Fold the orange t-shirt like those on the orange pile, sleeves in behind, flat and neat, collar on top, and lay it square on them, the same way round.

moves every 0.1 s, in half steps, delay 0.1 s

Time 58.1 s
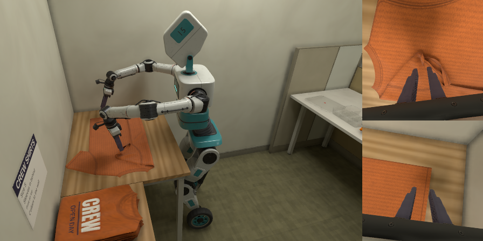C532 R351725650465593488469500595033e437657700 L412734542514599506442504581024e464643502

L509488513493480511500
L507490509495484509500
hold
L502500502498498500500
hold
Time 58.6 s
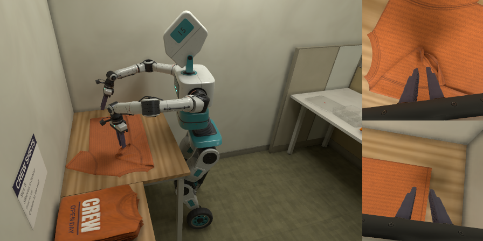C532 R351725650465593488469500595033e437657700 L414732545506600502432502573020e466639501

L500500500
hold
hold
L504506502500494500500
L509512505500486502496
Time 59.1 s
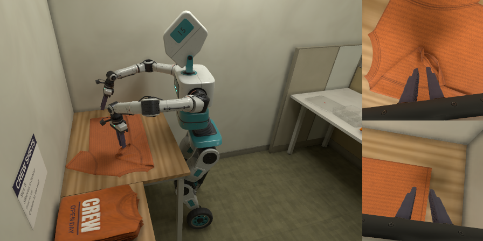C532 R351725650465593488469500595033e437657700 L414732545506600502430503572020e466639501

L515518505500478504500
L517520506499474506493
L517520506499472506500
L517522506498470504497
L519522506500472504500
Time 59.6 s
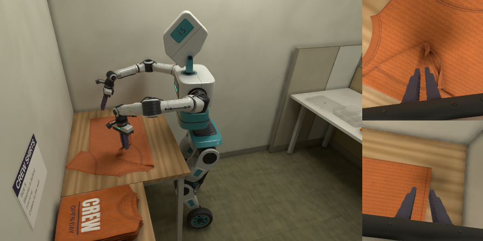C532 R351725651465593488469500595033e437657700 L418738546501600502415500552010e468639499

L519522506501474506500
L515520507498474504500
L513518505498476502500
L509514505500486502500
L506512501
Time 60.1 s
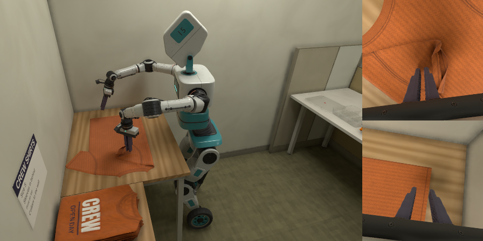C532 R351726651465593488469500595033e437657700 L422743548497600501406497533010e468639498

L502512500
L500514500500500500500
L498514500
L500514500
L500512500e500516496
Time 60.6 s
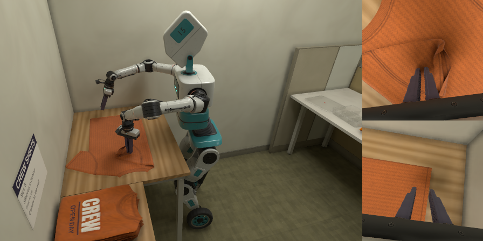C532 R351725650465593488469500595033e437657700 L423747548497600501405497532010e467641498

L500510500500500500506e501518494
L498508500e500512498
L494504501500500500514e496504504
L490502503e496502504
L490502503500500500522e495502507
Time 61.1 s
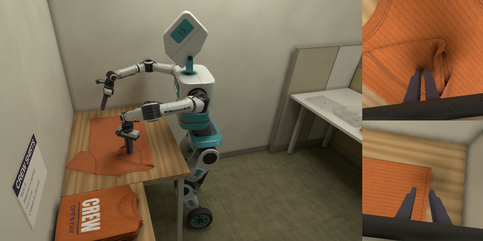C532 R351725651465593488469500595033e437657700 L421748548497600501405496532024e467644498

L492502503e495502507
L492502503500500500508e496502504
L492502503e496508502
L492502503500500500508e496502504
L490502503e496502504
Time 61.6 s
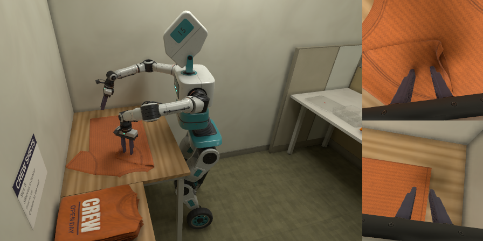C532 R351725650465593488469500595033e437657700 L419748549497600501405497532048e465644500

L490500503500500500509
L490502503
L492502503500500502508
L490500503
L490502503500500500507
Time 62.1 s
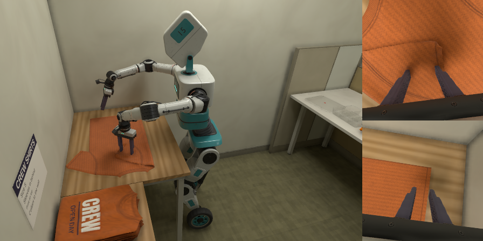C532 R351725651465593488469500595033e437657700 L417748550497600501405497532065e464645501

L490502503
L492502503500500502509
L490502503500500502500
L492502503500500500508
L490502503
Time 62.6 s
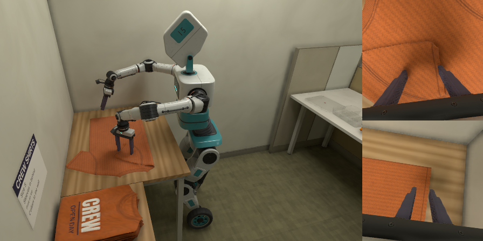C532 R351725650465593488469500595033e437657700 L414748551497600501405497532089e463646503

L490502503500500502508
L490500503500500502500
L490500503500500500507
L490502503
L490502503500500502508
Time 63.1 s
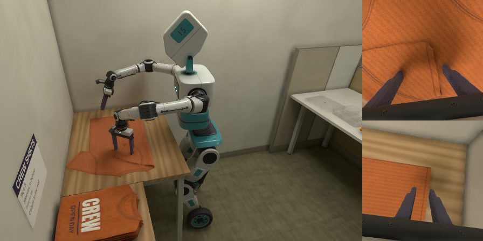C532 R351725650465593488469500595033e437657700 L412748552498600501405498532104e462646504

L490500503
L490500503
hold
hold
hold
R496502498500502502500 L498482500500500500497
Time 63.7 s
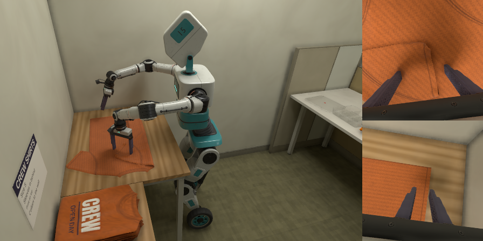C532 R351725650465593488469500595033e437657700 L410748552497600501405497532112e461647505

R494506497500504502500 L496462498500502502492
R494508497500506502500 L489462493498506504500
R492506497498508504500 L483472488495510509487
R489508495498508504500 L472478485491514511500
R490508497500508504500 L468482481489518513494
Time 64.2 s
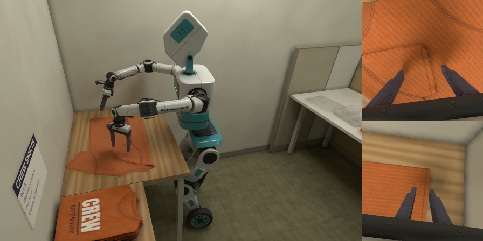C532 R349727650462592490474500596033e436658699 L407740550492600498408493538099e463642504

R490508497500508504500 L466484479489520513500
R489508495498508504497 L466482479489520515493
R489510495499508506500 L464480479489520515500
R489510495501508506500 L462480478489520515493
R487508495500508504500 L460478478489520515500
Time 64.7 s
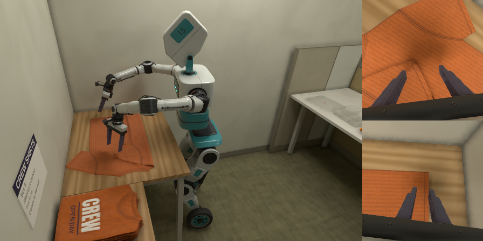C532 R346729649457590493481499598030e436659697 L398735545478597491418487555079e464639504

R487508495500510504500 L462478478487522515493
R487510495499510506500 L460478478488522517500e506484497
R487510495499510506500 L460480478488522517494e506484497
R490508497500510504500 L455486476486522518500
R489508495501508506500 L451498475483520516494
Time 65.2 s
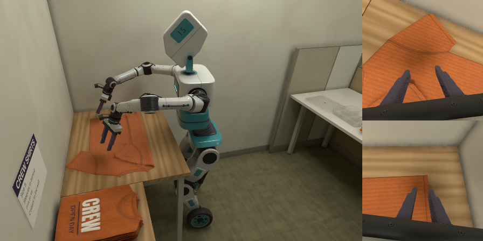C532 R343732647452588497491499600030e434660694 L386729538461591487434483573066e465636503

R487510495499508506500 L447506475483518516500e492522503
R487510495498510504500 L447510477484518518495e494530499
R488510497500510504500 L447510477484516518500e494530501
R489508495501508506500 L449510475483516516494e494530501
R489508495499508506500 L452508479483516516500e496526500
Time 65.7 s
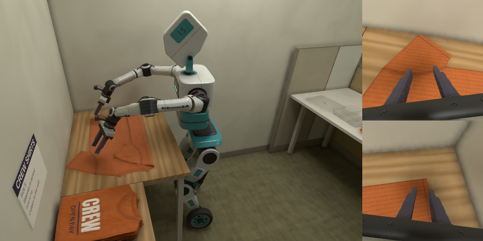C532 R340735646448586501499499600030e433662690 L372731531445581481450487586049e463643504

R490508497498508504500 L452508479483516516495
R490508497500508504500 L454508480483516516500e494532503
R489508495500508504500 L456508480485514516496e500538496
R492508497500508504500 L460506478487514513500
R492508497500506504500 L460506482487514513496
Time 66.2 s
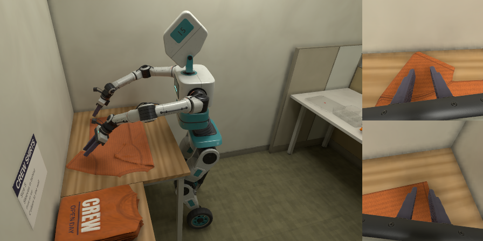C532 R337737645445583504507499600030e432664686 L359733526431570479465494593040e461651505

R492506497500506504500 L464504485487512513500
R494506499500506502500 L471506487489510509500
R496502498 L481502492495506507500
L494502499
hold
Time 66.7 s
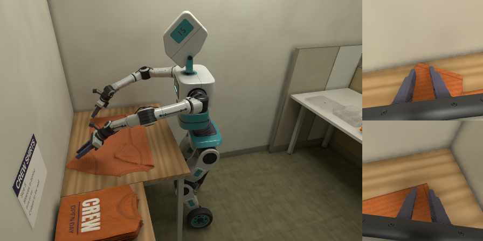C532 R335738644444582507511500599030e431665684 L352734522424562479474500597036e461656506

hold
R494506503 L491508495
R488512503 L481516492
R484516502 L475522492
R482516502 L473524489
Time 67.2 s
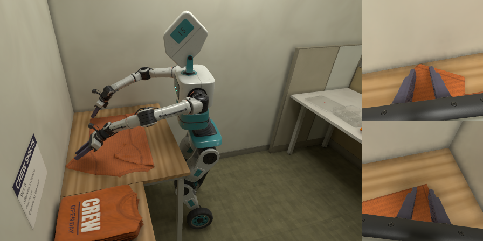C532 R333740645444582507511500599030e431666681 L349737521424561479474500596036e459659509

R482516502 L471524489
R482516504 L471524489
R484516502498500502500 L475520490
R488514501 L479518492
R492510501 L487514495
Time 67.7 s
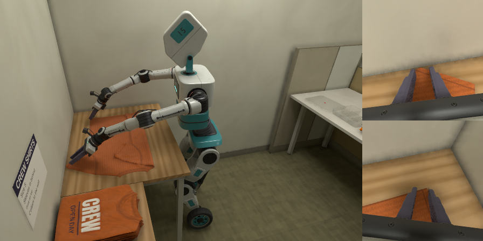C532 R329744645443582506511500599030e431670676 L341743518424562479474500596036e456666516

R494508501 L494510499
R498508500 L496508500
R498510500 L498510498
R498510500 L500510498
R500508500 L498508498
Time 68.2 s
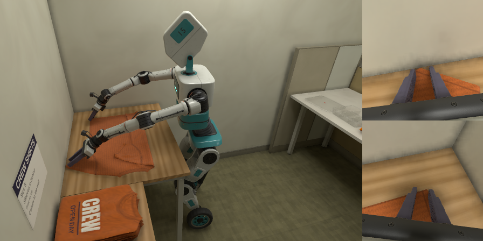C532 R328747645443582506511500599030e431671674 L340746518424561479474500596036e456669519

R500506502 L498504500500500500497
L500504500500500500496
L500504500500500500508
hold
L500504500500500498500
